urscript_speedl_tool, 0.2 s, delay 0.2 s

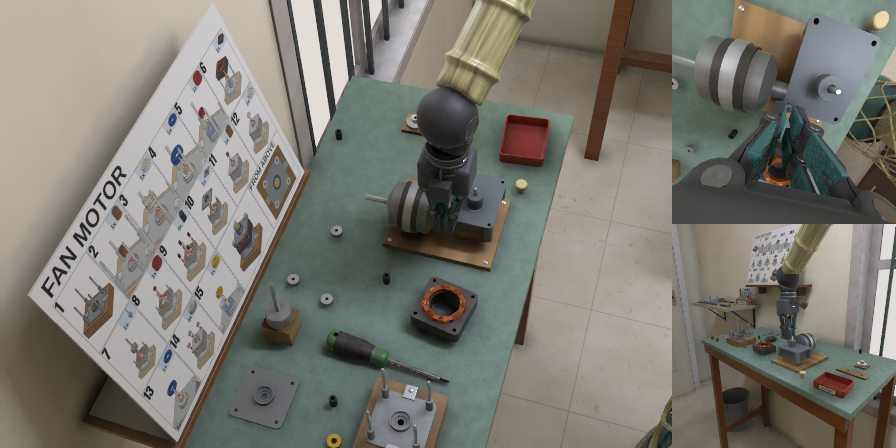R 68 1174 867, 0 100 0, 94 0 -33, 7. Camera 1278, -8 80 59, 100 9 0

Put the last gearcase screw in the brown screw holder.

speedl(in_tool([0.113, -0.032, -0.082, 0.00, 0.00, 0.00]), a=5)
rq_move(243)
